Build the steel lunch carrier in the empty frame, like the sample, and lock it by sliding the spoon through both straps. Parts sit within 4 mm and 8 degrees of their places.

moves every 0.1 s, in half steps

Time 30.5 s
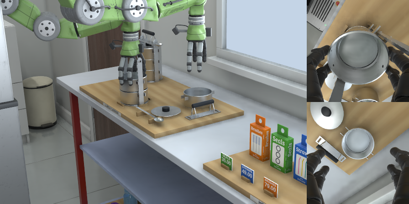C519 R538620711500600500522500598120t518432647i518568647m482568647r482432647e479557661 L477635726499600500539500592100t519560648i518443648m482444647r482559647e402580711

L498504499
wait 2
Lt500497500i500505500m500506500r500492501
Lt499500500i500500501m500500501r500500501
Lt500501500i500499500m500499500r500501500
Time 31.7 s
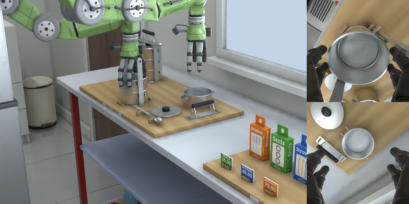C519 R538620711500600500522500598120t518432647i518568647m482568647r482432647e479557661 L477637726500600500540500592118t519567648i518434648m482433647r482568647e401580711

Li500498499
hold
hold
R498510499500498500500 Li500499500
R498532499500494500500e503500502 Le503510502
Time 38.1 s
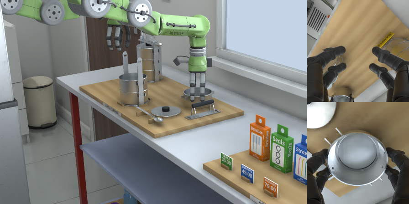C519 R539649712499600500512500599100t518440648i518557648m482557648r482441647e483561664 L463613767500600500540500592049t519533647i518468647m482468647r482533647e402568722

Li500498500m500498500
hold
Li500499500m500499500
hold
R494482499500498500500
R490454501500494500500
R481434507501486498500
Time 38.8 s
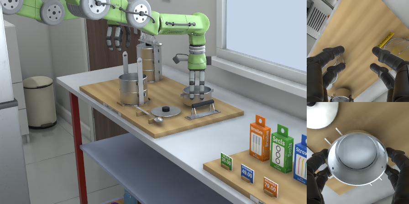C519 R538645712499600500510500600100t518441648i518557648m482557648r482441647e481562663 L463613767500600500540500592050t519533647i518467647m482467647r482533647e402568722

R465432514500474500500
R453438518500466500500
R451440522500464500500
R451442522499464502500
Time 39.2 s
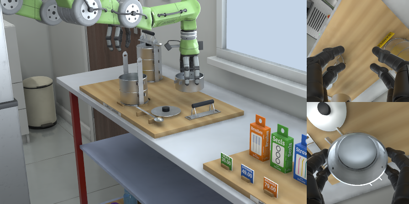C519 R530632716500600501488499599100t518441648i518557648m482557648r482441647e474561662 L463613767500600500540500592050t519533647i518467647m482467647r482533647e402568722

R453442523499462502500
R453442523500462500500
R453444523500464500500
R452442520499464502500
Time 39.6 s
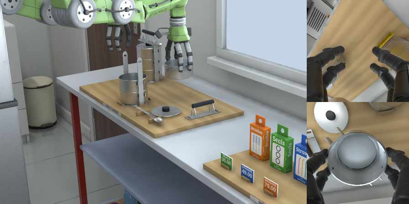C519 R522622720500600501465500594100t518441648i518557648m482557648r482441647e469558662 L463613767500600500540500592050t519533647i518467647m482467647r482533647e403568722

R452442520499464502500
R452442520500462500500
R454444521500462500500e482466510
R454444521499464502500e484462511 Le502496501
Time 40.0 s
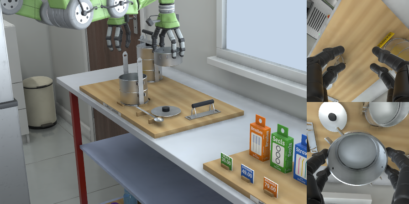C519 R511609725500600500439500579100t518441648i518557648m482557648r482441647e464552664 L463613767500600500540500592050t519533647i518467647m482467647r482533647e402567722

R452444520499464502500
R451446519500464500500
R452446520500464500500
R451454514499464502500e483484508
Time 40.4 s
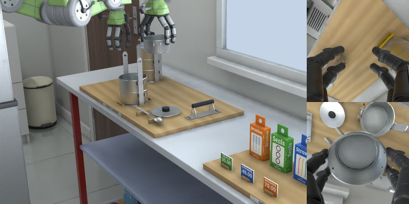C519 R501598730500600500420500560100t518441648i518557648m482557648r482441647e460546665 L463613767500600500540500592050t519533647i518467647m482467647r482533647e402567722

R449464506500464500500e480490502 Le502504501
R446482497500464500500 L499498497
R441496489500464500500
R439512481499464502500e472520478
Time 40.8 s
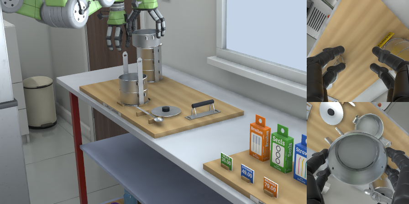C519 R490594731500600500407500537100t518441648i518557648m482557648r482441647e454545663 L463613767500600500540500592050t519533647i518467647m482467647r482533647e403568722

R439520476499464502500e470528472
R445524475499468502500e474534474 Le503500502
R456518480500476500500
R472512485500484500500
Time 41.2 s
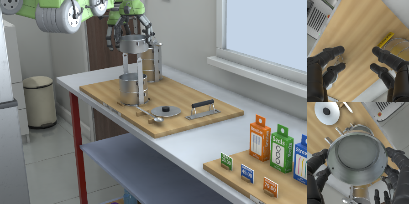C519 R480598727500600500401500517100t518441648i518557648m482557648r482441647e448551658 L463613767500600500540500592050t519533647i518467647m482467647r482533647e403568722

R488504493
hold
R499500497499500502500
hold
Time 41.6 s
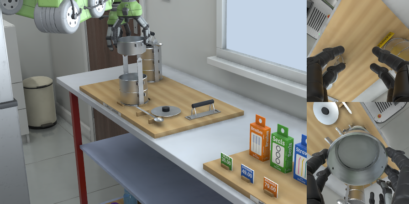C519 R477599726500600500401500512100t518441648i518557648m482557648r482441647e448552657 L463613767500600500540500592050t519533647i518467647m482467647r482533647e403568722

hold
R497500498503500499500
R497508498
R497526498
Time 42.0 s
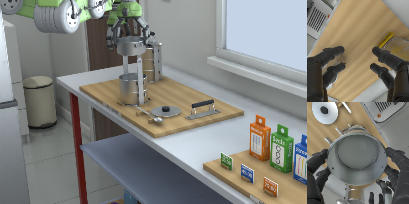C519 R477600726500600500401499512100t518441648i518557648m482557648r482441647e447553656 L463613767500600500540500592050t519533647i518467647m482467647r482533647e403568722

R499542497
R499556497
R499560497
R499562497
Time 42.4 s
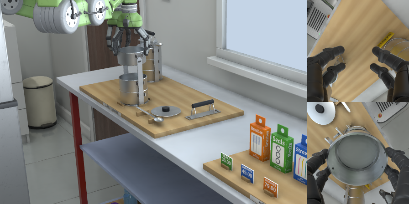C519 R477611726500600500401500512100t518441648i518557648m482557648r482441647e447559656 L463613767500600500540500592050t519533647i518467647m482467647r482533647e403568722

R499560497
R499550497
R499536497
R498524499
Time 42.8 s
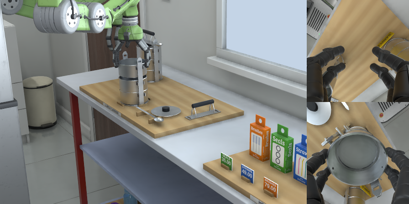C519 R477621726499600500401499512100t518441648i518557648m482557648r482442647e447564655 L463613767500600500540500592050t519533647i518467647m482467647r482533647e403568722

R498516496
hold
R499500497
hold
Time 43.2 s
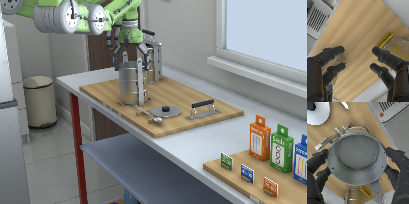C519 R477624726500600500401500512100t518441648i518557648m482557648r482442647e447565655 L463613767500600500540500592050t519533647i518467647m482467647r482533647e403568722

hold
Rt500504501i500491501m500491501r500511502
Rt500501500i500497500m500497500r500504500
Rt500499500i500501500m500501500r500499500
R498500496t500499500m500502500r500499500
Rt500498500i500502500m500502500r500498500
Rt500498500i500502500m500502500r500498500
Rt500494500i500506500m500506500r500494500
Rt500494500i500508500m500507500r500493500
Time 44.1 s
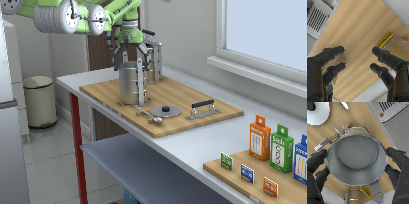C519 R477624726500600500401500512108t519436647i518560648m482561648r482437647e447565655 L463613767500600500540500592050t519533647i518467647m482467647r482533647e403568722

Rt500496499m500507499
Ri500504499r500498500
hold
hold
Rm500501500
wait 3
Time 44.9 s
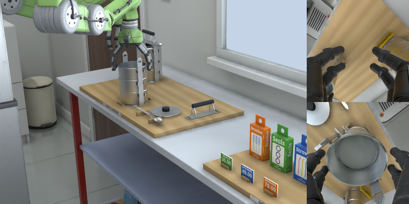C519 R477624726500600500401500512119t519432646i518567647m482568647r482432647e447565655 L463613767500600500540500592050t519533647i518467647m482467647r482533647e403568722

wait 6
R499494497
R499468497
R500440496 L502498497
R507422488 L519498493503510499500
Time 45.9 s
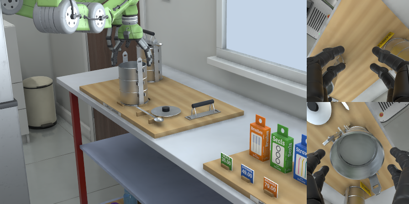C519 R477620726500600501401500512119t519432646i518567647m482568647r482432647e447563655 L463613767500600500540500592050t519533647i518467647m482467647r482533647e403568722

R517424473500500500500 L538498488507520500500
R535452447 L557498484511528502500
R553484422 L568498481513534501500
R560502410 L571498480513536501500
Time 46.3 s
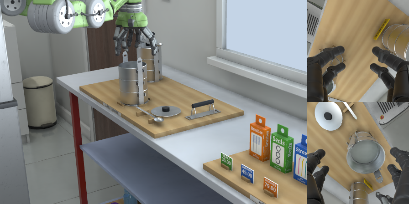C519 R484608717500600501401500512119t519432646i518567647m482568647r482432647e448559649 L474613765500600507556495583050t519533647i518467647m482467647r482533647e409567722

R563506410 L570498478513536501500
R560508410 L565498475513536501500
R559508412 L561498470514536500500
R559508412 L555498464513536498500
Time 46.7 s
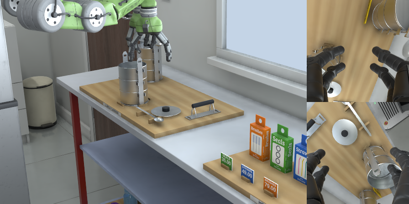C519 R495609700499600501401499512119t519432646i518567647m482568647r482432647e448560639 L487613761500599515574490567050t519533647i518467647m482467647r482533647e417566721

R559508412 L551498459512536500500
R559508412 L548500452513536501500
R561506413 L546498449513536501500
R559506412 L542498444512536500500
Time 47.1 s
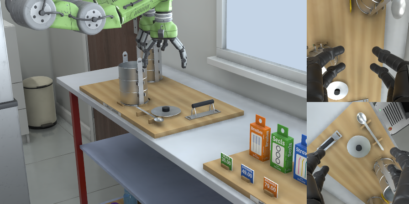C519 R509611680499600501401499512119t519432646i518567647m482568647r482432647e449560634 L499613751505597525590485541050t519533647i518467647m482467647r482533647e422566717

R558506414 L538498439512536500500
R557506415 L535500437513536501500
R554506420 L535500437513536501500
R543506435 L532504437512536500500
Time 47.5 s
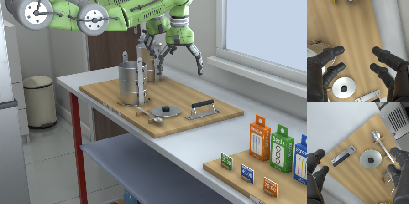C519 R522613662499600501401499512119t519432646i518567647m482568647r482432647e452560631 L508613738511594532597484515050t519533647i518467647m482467647r482533647e424566711

R531502453 L529506438512536500500
R516500474 L521512440512536500500
L515516441512536500500
L509524444511536502500e490506478
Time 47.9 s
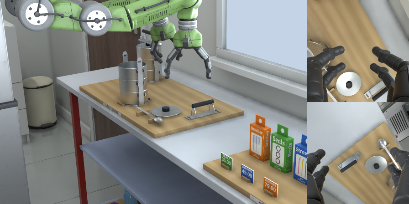C519 R527613656499600501401499512119t519432646i518567647m482568647r482432647e454560630 L513616725519591536598484488050t519533647i518467647m482467647r482533647e424568706

L503528446512536503500
L497534444513536501500
L494540445512536500500
L489544446512536500500
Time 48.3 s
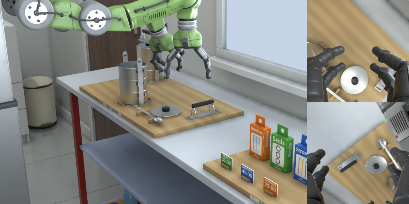C519 R526613656499600501401499512119t519432646i518567647m482568647r482432647e454559630 L514623713527588538592488461050t519533647i518467647m482467647r482533647e420570702

L485548448512536500500
Re503536502 L482548449511536502500
Re506536501 L482548449511536502500e484510495
L482548449513536501500
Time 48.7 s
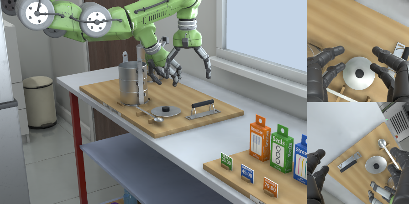C519 R526613656499600501401499512119t519432646i518567647m482568647r482432647e455562630 L511633702536585538579494438050t519533647i518467647m482467647r482533647e415574699

L485544453512534500500
L486536461509528501500
R497500501 L489526472506520501500
L493514484503510499500
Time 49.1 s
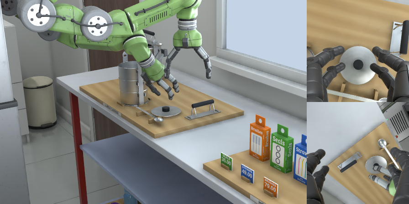C519 R526613656499600501401499512119t519432646i518567647m482568647r482432647e455564630 L509641694543583536564500424050t519533647i518467647m482467647r482533647e411577698

hold
hold
hold
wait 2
R496498502 L496498502
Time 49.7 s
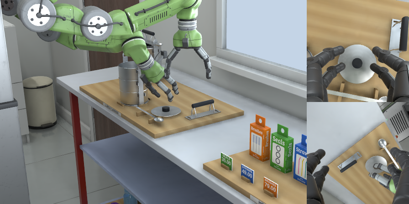C519 R526613656499600501401499512119t519432646i518567647m482568647r482432647e455564630 L509641693543583536563500423050t519533647i518467647m482467647r482533647e410577698

hold
L496498502
hold
hold
hold
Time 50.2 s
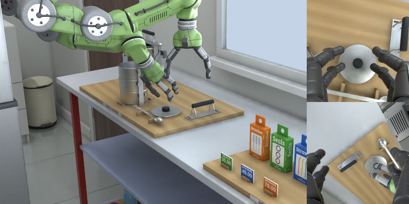C519 R526613656499600501401499512119t519432646i518567647m482568647r482432647e455564630 L509641693543583536563500423050t519533647i518467647m482467647r482533647e410577698

R497498501 L499512502500502500500
L501528503
L501540506
L504542505
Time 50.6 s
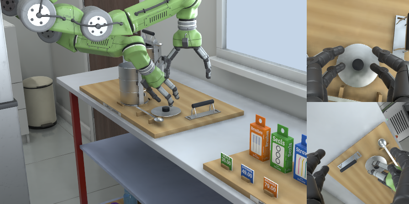C519 R526613656499600501401499512119t519432646i518567647m482568647r482432647e455564630 L509648694543583535563500422050t519533647i518467647m482467647r482533647e411578698

L502536504
L501526503
hold
L497502501
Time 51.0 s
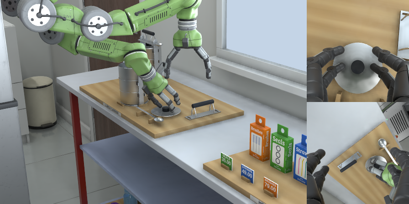C519 R526613656499600501401499512119t519432646i518567647m482568647r482432647e455564630 L510652694544583535563500422050t519533647i518467647m482467647r482533647e413580698

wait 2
Rt500503500i500497500m500497500r500502500 Lt500497500i500503500m500503500r500497500
Rt500509500i500492500m500492500r500508500 Lt500491500i500508500m500508500r500491500
Rt500512500i500488500m500488500r500511500 Lt500488500i500512500m500512500r500488500
Rt500510500i500488500m500489500r500511500 Lt500487500i500512500m500512500r500488500
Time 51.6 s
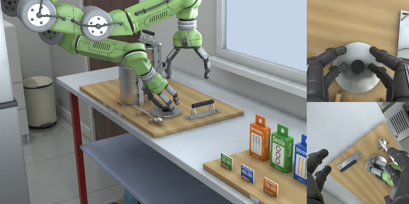C519 R526613656499600501401499512104t519440647i518560647m482561647r482439647e455564630 L510652694544583535563500422037t519526647i518473647m482473647r482527647e413580698

Rt500506500i500488500m500489500r500511500 Lt500497499i500504499m500504499r500496499
Rt500504500i500488500m500488500r500511500 Lt500488496i500516495m500516495r500483495
Rt500504500i500488500m500488500r500511500 Lt500480491i500529487m500529487r500471487
Rt500506500i500488500m500488500r500511500 Lt500473487i500536481m500537480r500462480
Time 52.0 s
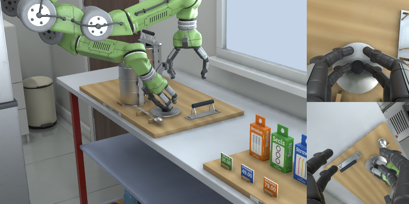C519 R526613656499600501401499512083t519447647i518546647m482547647r482452647e455564630 L510652694543583535563500422005t519511643i518490642m482481645r482519646e413580698

Rt500508500i500488500m500488500r500511500 Lt500482491i500525486m500536481r500464481
Rt500509500i500488500m500488500r500512500 Lt500489495i500515492m500532484r500468484
Rt500509500i500490500m500488500r500512500 Lt500497499i500505498m500523491r500477491
Rt500509500i500495500m500495500r500506500 Lt500504501i500496502m500514495r500486495
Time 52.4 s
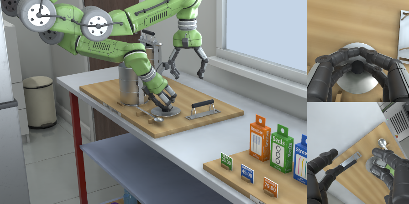C519 R526613656499600501401499512059t519457647i518533647m482534647r482465647e455564630 L510652694544583535563500422000t519507642i518496640m482482645r482518646e413580698

Rt500511500i500496500m500495500r500505500 Lt500510503i500486505m500503499r500497499
Rt500504500i500498500m500498500r500502500 Lt500510503m500503499r500497499
Rt500506499i500487497m500487497r500513497 Lt500504502i500494502m500508498r500492498
Rt500502500i500499500m500499500r500502500 Lt500490496i500513494m500521492r500479492
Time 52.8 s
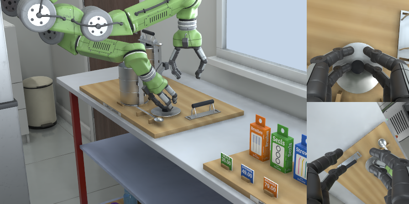C519 R526613656499600501401499512046t519466646i518528646m482528646r482471647e455564630 L510652694544583535563500422016t519517645i518485645m482480646r482520646e413580698

Rt500505500 Lt500479490i500528485m500533483r500466483
Rt500505499i500497499m500497499r500505499 Lt500480489i500528484m500536480r500464480
Rt500503500i500503500m500503500r500498500 Lt500488493i500517490m500535481r500465481
Lt500494497i500508496m500527487r500473487
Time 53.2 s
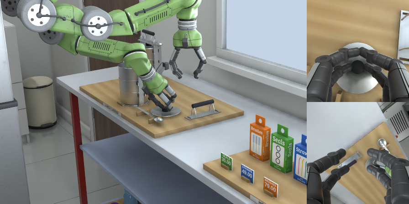C519 R526613656499600501401499512037t519471646i518524646m482525646r482475646e455564630 L510652694544583535563500422000t519507641i518497639m482482645r482518646e413580698

Lt500501500i500499501m500518493r500482493
Lt500508503i500489505m500508498r500492498
Lt500511504i500485506m500503500r500497500
Lt500505502i500492503m500509497r500492497
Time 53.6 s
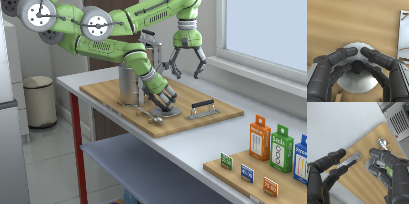C519 R526613656499600501401499512041t519471646i518529646m482529646r482471646e455564630 L510652694544583535563500422009t519514644i518489644m482481646r482519646e413580698

Lt500492496i500511494m500522490r500478490
Lt500479490i500528484m500535482r500465482
Lt500480490i500527484m500536480r500464480
Lt500488494i500517490
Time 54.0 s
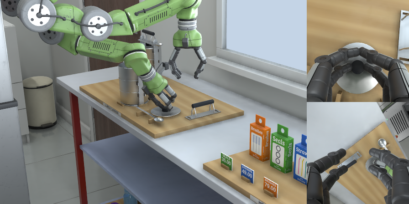C519 R526613656499600501401499512041t519471646i518529646m482529646r482471646e455564630 L510652694544583535563500422000t519507641i518496639m482482646r482518646e413580698

Lt500494497i500509496m500528487r500472487
Lt500501501i500500501m500519493r500481493
L498494503t500508503i500491504m500509497r500491497
L499468509500496500500t500512504i500485506m500503500r500497500
L500438519500490500500t500509503i500487505r500497499
L503414533500482500500t500497499i500504499m500515495r500485495
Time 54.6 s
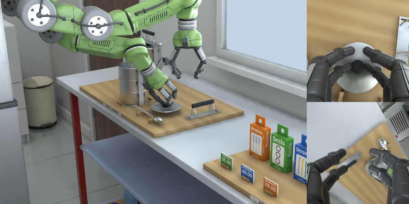C519 R526613656499600501401499512041t519471646i518529646m482529646r482471646e455564630 L510646696543583536565500424017t519517645i518484645m482480647r482520647e412578698

L504408547500476500500t500483493i500522489m500529487r500471487
L507402554500472500500t500477489i500531482m500537480r500463480
L506404555502470501500i500523486m500536480
L506402555502470501500t500492495i500512493m500531484r500469484
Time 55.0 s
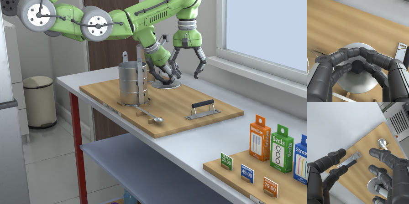C519 R526613656499600501401499512041t519471646i518529646m482529646r482471646e455564630 L512627707535583543578500437000t519507641i518497639m482482646r482518646e415572700

L505402557502470501500t500499499i500503499m500522490r500478490
L499404558500468500500t500506502i500493503m500512495r500488495
L487408555500466500500t500511504i500485506m500503499r500497499
L463420552502464501500
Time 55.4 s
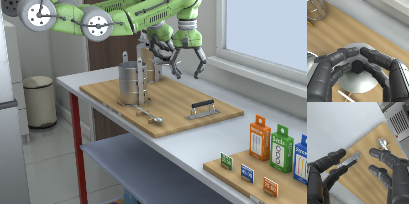C519 R526613656499600501401499512041t519471646i518529646m482529646r482471646e455564630 L511608719525583550590499456005t519512643i518491642m482481646r482519646e420565701

L437436545502462501500t500498499i500502499m500516494r500485494
L412460535502464501500t500484493i500521490m500529487r500471487
L397478526502466501500t500477489i500531483m500537480r500463480
L391492520502468501500t500484492i500523487
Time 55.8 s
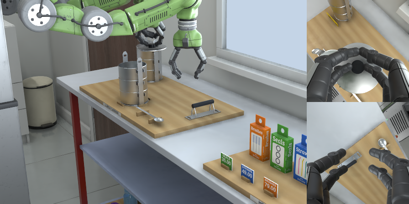C519 R526613656499600501401499512041t519471646i518529646m482529646r482471646e455564630 L495599726512583554598499479000t519507641i518496640m482482646r482518646e412562704

L396500516502470501500t500491495i500514492m500532483r500468483
L422516513501474503500t500497499i500504498m500524490r500477490
L451526507501480503500t500504501i500495502m500514495r500486495
L476522504501488503500t500511504i500486506m500504499r500496499
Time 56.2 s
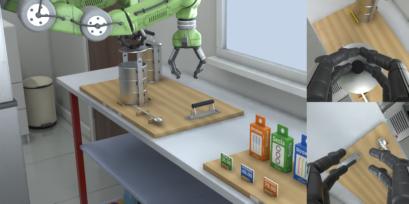C519 R526613656500600501401499512041t519471646i518529646m482529646r482471646e455564630 L479600729503583555600499496000t519508641i518496640m482481646r482518646e402562705

L492508502502494501500t500511504i500486505m500503499r500497499
Lt500504502i500495502m500509497r500491497
Lt500489495i500515493m500523490r500477490
Lt499478489i500529483m500535481r500465481
